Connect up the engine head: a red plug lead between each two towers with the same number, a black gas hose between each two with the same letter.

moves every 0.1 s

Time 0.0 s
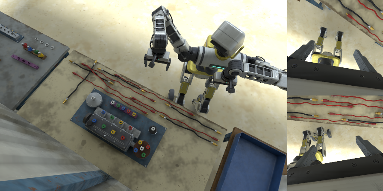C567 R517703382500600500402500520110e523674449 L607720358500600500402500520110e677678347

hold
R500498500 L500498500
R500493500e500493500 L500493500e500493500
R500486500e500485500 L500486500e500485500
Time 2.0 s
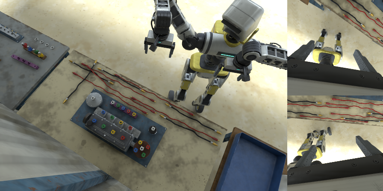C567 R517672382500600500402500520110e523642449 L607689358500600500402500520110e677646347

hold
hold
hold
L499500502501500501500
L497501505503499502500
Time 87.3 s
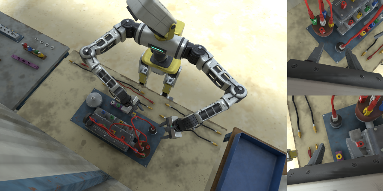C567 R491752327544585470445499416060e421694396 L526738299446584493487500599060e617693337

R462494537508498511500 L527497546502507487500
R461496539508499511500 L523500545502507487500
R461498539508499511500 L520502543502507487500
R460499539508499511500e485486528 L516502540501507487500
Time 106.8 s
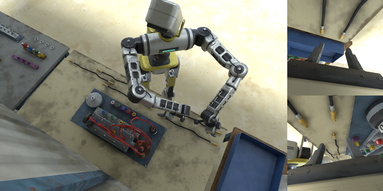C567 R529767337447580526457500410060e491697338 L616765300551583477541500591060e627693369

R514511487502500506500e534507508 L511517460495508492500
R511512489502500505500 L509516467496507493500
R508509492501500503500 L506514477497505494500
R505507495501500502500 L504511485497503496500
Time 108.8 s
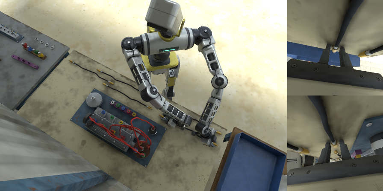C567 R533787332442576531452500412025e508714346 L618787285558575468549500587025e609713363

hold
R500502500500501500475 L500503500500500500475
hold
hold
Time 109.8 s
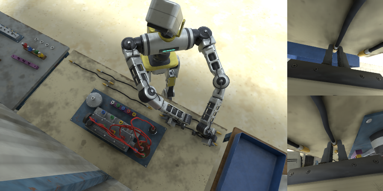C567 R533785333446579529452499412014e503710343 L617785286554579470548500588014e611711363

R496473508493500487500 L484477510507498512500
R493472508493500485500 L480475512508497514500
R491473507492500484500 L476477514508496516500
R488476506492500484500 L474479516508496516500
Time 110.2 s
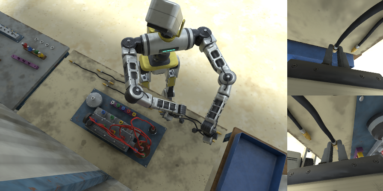C567 R531773336464591518453499412014e484696337 L609775291537591481544500590014e616703364

R486479504492500484500 L471481517508496516500
R483481503492501484500 L469483519508495516500
R481482502491501484500 L467484520507495516500
R478485500491500484500e447488515 L465486521507495516500
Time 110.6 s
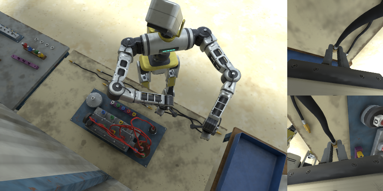C567 R523765337488599506452499412014e461689340 L595767299515599494538500593014e620700365

R477486499492500485500 L462487523507495517500
R475488497492501485500 L459489525506494517500e508499503
R473489495492501485500 L457490526506494517500
R471490492492501485500 L454490527505494516500
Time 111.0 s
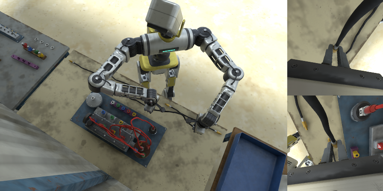C567 R514760336509599495451499413014e437688351 L580763308493600502531500595014e623700367

R471491490491501486500 L452491528505493516500
R471493488492501487500 L451493527504493515500
R472494487493502488500 L451494526504494515500e501507501
R473496487493502488500 L449496524503494514500
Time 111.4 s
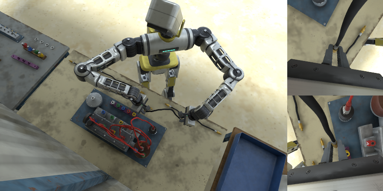C567 R502756332529594483450500414014e417692369 L559759320470595506521500598014e625703369

R475497487493501489500 L449497523503494513500
R477498486494501490500 L449497521502494512500
R480498485495501491500 L449497518501494512500
R482499485495501491500 L447498516501494511500e484510494
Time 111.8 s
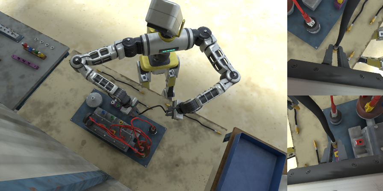C567 R490754325545585472448500415014e409696384 L534757330450586506511500599014e622708367

R483499486494502492500 L447499515501494511500e480507492
R485500486494502492500 L447500513500494510500
R487501486495501493500 L447501511500493509500
R489501486496501493500 L447501509500493509500
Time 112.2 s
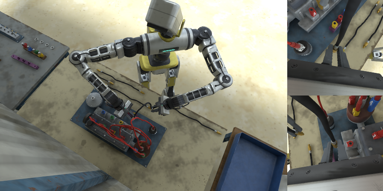C567 R484754319553577465446499416014e407698391 L513757336439579502503500600014e611712364

R491502486496501493500 L447502507500494509500
R492503486496501494500 L447504506500494509500
R493505486496501495500 L448506504499494508500e463508496
R496507487497501496500 L454509502499494506500
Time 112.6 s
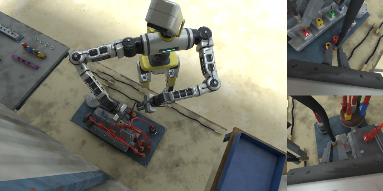C567 R480756312560569460445499417014e407698391 L487759339428569495492500600014e596717361

R497508488498501497500 L462511500499494505500
R499508490498501498500 L474512498500496503500
R500508493499501499500 L486511497500498501500
L495507498
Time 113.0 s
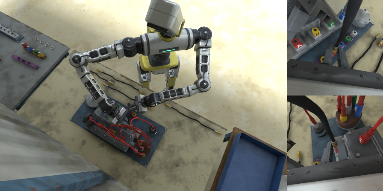C567 R479759308562566457444499417014e408698388 L475764338425566490486499599014e585721362

R501501499 L499502500499499500500
R500500500 L500500500
L501500500500500500500
hold
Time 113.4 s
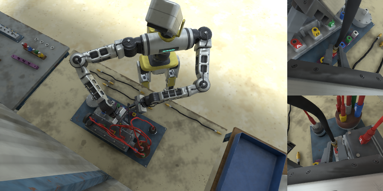C567 R479760308562566457444499417014e408698388 L475764338425566489486500599014e585721362

hold
R498505501 L497504500
R495510502501501499500 L494508500500501500500
R496512501 L495509501
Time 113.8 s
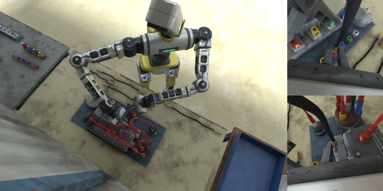C567 R478762308562566457443500418014e408699388 L473766338425566490486500599014e584722363

R499510500 L499509500
R501510501500500501500 L501511500
R499511501501500501500 L501511500500500499500
R499508501 L501508499
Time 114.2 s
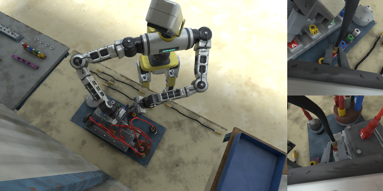C567 R478765308562566457443500418014e408699387 L473769338425565490487500599014e583724363

L501507499
hold
hold
R499511501 L501512499
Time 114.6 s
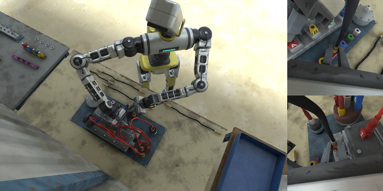C567 R478766308562565457443500418014e408699387 L473770338425565490487500599014e583724364

R498517502503500502500 L502517498501499497500
R498521502504500502500 L502522498502499496500
R497526503505499503500 L503526497502500494500
R496526503 L503527498
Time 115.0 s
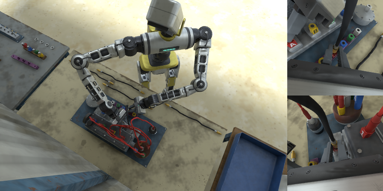C567 R478767308562565456443500418015e409700385 L473771338424564490486500599015e582726364

L504523498
hold
R496519503505500503500
hold
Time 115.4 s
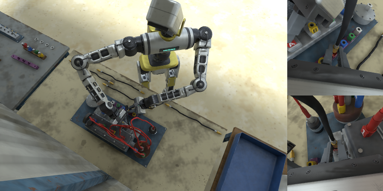C567 R478768308562565457443500418014e409700385 L473772338424564490487500599014e582726364

hold
R498509502503500502500 L502510499501500496500
R500501501501500500500 L500502499500500498513
R500499500 L500499500
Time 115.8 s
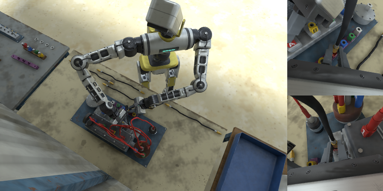C567 R478768308562565457443500418014e409700386 L473772338424564490487500599016e583726364

Le498494498
hold
L500498500500500500500
L499489500
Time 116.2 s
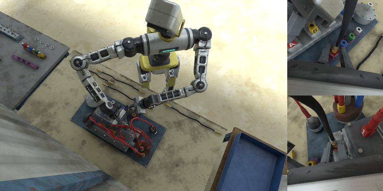C567 R478768308562565457443501418014e409700386 L473772338425565490487500599027e582725364

L498481500
L498485500
hold
hold
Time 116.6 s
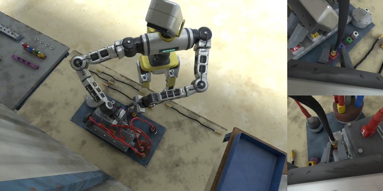C567 R478768308562566457443501418014e409700386 L472766338425565490486500599027e582722363

L500500500500500500473
hold
R500499500499500500500
hold
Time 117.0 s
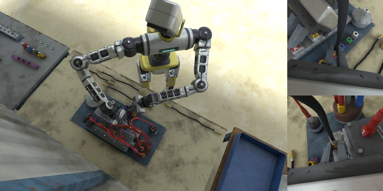C567 R478768308562566457443500418014e409700386 L472766338425565490486500599009e582722363

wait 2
R500500500500500500500 L501509500500500499500
R500501500 L502517500501500497500
L503524499501500496500
L504530499502499495500
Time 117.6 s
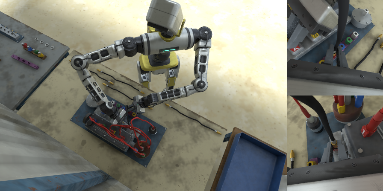C567 R478768308562566457443500418014e409700385 L472767338424565490487500599010e582723363

L504528499502499494500
hold
L504526499
hold
hold
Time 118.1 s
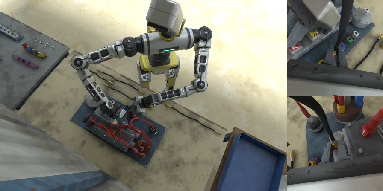C567 R478768308562566456443500418014e409700385 L472767338424564490486499599009e582724363

L503519499501500494500
L503516499
L503521499501500491500e490495499
L503527498502499487500
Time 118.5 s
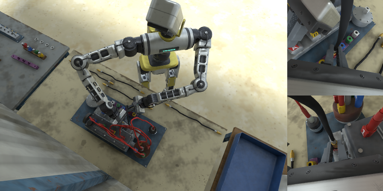C567 R478768308562566457443500418014e409700385 L472768338426567490487500599009e581723363

L504528498502499488500
hold
L504527499500499500500
L505527499499499507500
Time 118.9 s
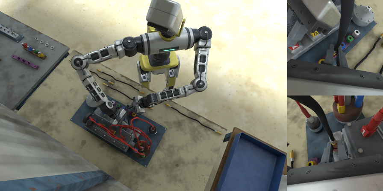C567 R478768308562566456442500418014e409700385 L472768338425565489486500599009e581722363

L505527499500500504500
hold
L504527498502499491500
L503527498502499487500
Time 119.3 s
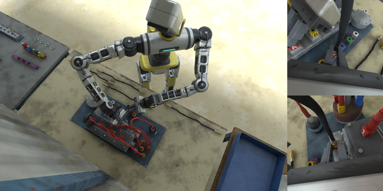C567 R478768308562566456442500418014e409700385 L472768338422562490486500599009e584725364

hold
hold
hold
R500499500 L502513499501500495500
R501498500500499499500 L500501500500500498500
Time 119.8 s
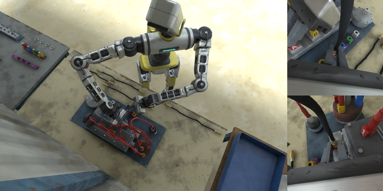C567 R478768308562566457443500418014e409700385 L472768338424564490487500599009e583723363

R501497500 L500498500500500499500
hold
L499497500
hold
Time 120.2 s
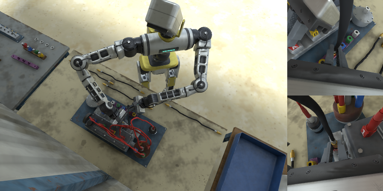C567 R478768308562565457443500418014e409700386 L472768338425566490487500599009e582723363

R500499501500500500500
hold
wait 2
R500499500500500500510 L500498500499500501513
R500499500500500500508
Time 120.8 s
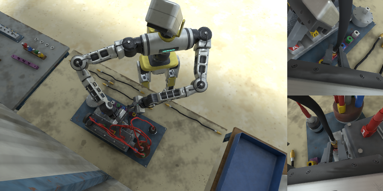C567 R478768308562566457443500418014e409700385 L472767338425565490486500599022e582723363

hold
hold
L501501500
R495496505 L506496501
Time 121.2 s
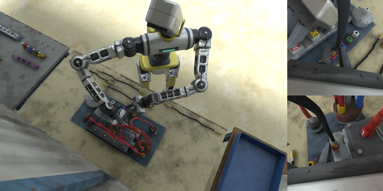C567 R478768308562566457443500418022e409700386 L472767338425565490487500599022e583723363

R489487509 L512490502500501499500
R482477513502500503500 L519486502501502496500
R477471516504499505500 L524483501501503493500
R476465516505499507500 L531483500501505490500
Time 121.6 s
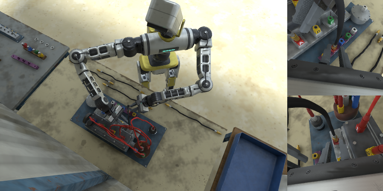C567 R471759313560569459443500418022e405698396 L480761339428569492489500599022e589718361

R477460516506499509500 L537484498501506487538
R482456514507499511500 L543487494501507485500
R487454511508499511500 L547489491501508483500
R494454507508498511500 L551491489501508483500e519475499
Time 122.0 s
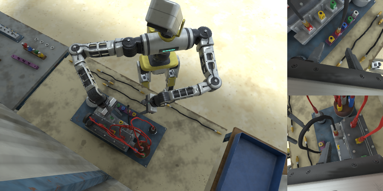C567 R463740319549581467444500417022e404697402 L498755337444583499499500600060e597708360

R501456506508498511500 L554494488500507483500e519475500
R509460506508499512500 L555496487499507483500
R516464507508499512538 L555497486499508483500
R523469509508498512500 L556499485498508483500
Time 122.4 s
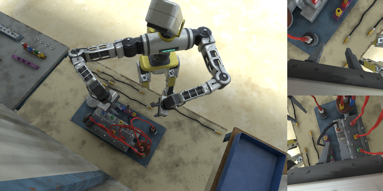C567 R466722322534591478446500416037e407695390 L522753331467594503511500599060e605699360

R528474511508498512500e516483460 L556501486498507484500
R534480514508499513500e521479458 L556502486497507484500
R539485516509499513500e527477456 L555503486497507484500
R543492517509498513500e533476456 L554505486497507484500
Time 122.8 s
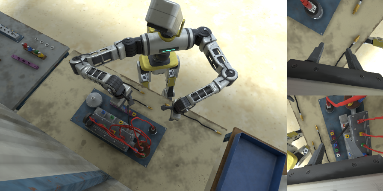C567 R480713328516598490447500415060e416686372 L546753325490600502522500598060e612694362

R546497518509498514500 L554506485496507484500
R547502519509499514500 L553506486495507485500
R547506519508499513500e549478464 L551507487495507486500e514493507
R546512518508499512500e551476471 L549508487496506487500e513494507
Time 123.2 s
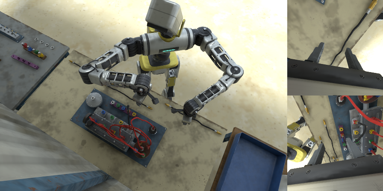C567 R500713336495600503449500414060e435676354 L569756319513599495532500595060e619691365

R544516518508498512500e554478476 L547508488495506487500e513496507
R543520517508498512500e557481480 L546510488495506487500e513498507
R542523516507499512500e559491482 L544510488495506488500
R539528516507499512500e559503483 L543510489495505488500
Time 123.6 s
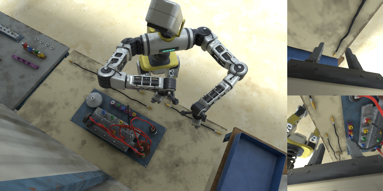C567 R519722344476596514451500413060e460668345 L589760314530594487540500592060e624690368

R537532515507499512500e558512486 L541510489494505489500
R534535513506499511500e555517490 L539510489494505490500
R531538513506499510500 L538511490495505490500
R527542511505499509500 L535511491495505490500
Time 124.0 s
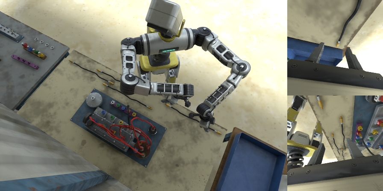C567 R534737350459588523452500412060e485676341 L607765310543587477547500588060e629691371

R523545509505499509500 L534511491495505491500
R518546507505499508500 L531511492496504493500
R514548506504499508500e533534505 L529511493496503494500
R509546504503499507500e529531507 L524509494496503494500
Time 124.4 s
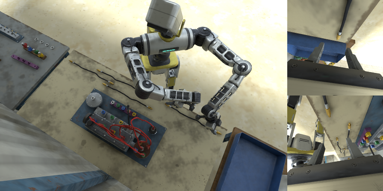C567 R542757353447580528453500412060e502691341 L621770306551580468553500585060e633694374

R506541502503499505500e522528507 L519508495497502495500e503503502
R503531501502499503500 L513506497498502497500
R501520500501500502500 L508503497
R500510500 L504502499
